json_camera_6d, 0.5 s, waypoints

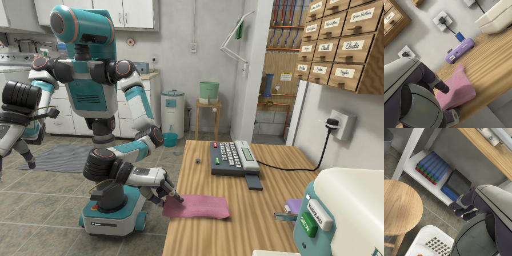R -469 127 508, -3 94 35, -6 35 -94, 93, tips 15 -10 122, 21 103 119, 4 105 123, -13 105 119, -28 101 98. L -66 213 546, 51 82 27, -86 46 22, 6, tips 15 -40 123, 15 -85 123, 6 -37 87, -9 -31 78, -18 -32 70. Camera 402, 4 -94 -35
{"right": {"position": [-0.469, 0.127, 0.508], "rotation": [0.998, 0.053, -0.042, -0.058, 0.348, -0.936], "gripper": 0.093, "thumb": [0.015, -0.010, 0.122], "index": [0.021, 0.103, 0.119], "middle": [0.004, 0.105, 0.123], "ring": [-0.013, 0.105, 0.119], "little": [-0.028, 0.101, 0.098]}, "left": {"position": [-0.066, 0.213, 0.546], "rotation": [-0.056, 0.350, -0.935, -0.859, 0.461, 0.224], "gripper": 0.006, "thumb": [0.015, -0.040, 0.123], "index": [0.015, -0.085, 0.123], "middle": [0.006, -0.037, 0.087], "ring": [-0.009, -0.031, 0.078], "little": [-0.018, -0.032, 0.070]}}

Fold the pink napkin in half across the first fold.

{"right": {"position": [-0.468, 0.126, 0.507], "rotation": [0.998, 0.053, -0.042, -0.058, 0.348, -0.936], "gripper": 0.093, "thumb": [0.015, -0.010, 0.122], "index": [0.021, 0.103, 0.119], "middle": [0.004, 0.105, 0.123], "ring": [-0.013, 0.105, 0.119], "little": [-0.028, 0.101, 0.098]}, "left": {"position": [-0.065, 0.213, 0.547], "rotation": [-0.055, 0.349, -0.935, -0.859, 0.462, 0.223], "gripper": 0.000, "thumb": [0.019, -0.051, 0.117], "index": [0.021, -0.062, 0.123], "middle": [0.007, -0.036, 0.087], "ring": [-0.009, -0.032, 0.078], "little": [-0.017, -0.032, 0.071]}}
